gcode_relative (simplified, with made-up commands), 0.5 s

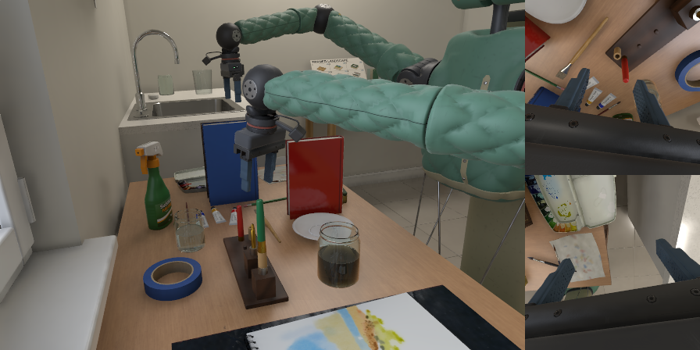R 659 -555 268, 0 0 -100, 0 -100 0, 110. L 801 40 157, 6 -15 -99, 92 40 0, 60. Base. Camera 1076 780 439, -34 -88 -32, -93 38 -4

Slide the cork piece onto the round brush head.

T2 G91 G1 X16.5 Y-4.0 Z-12.1 A-1.8 B-1.2 C27.9 S59.7
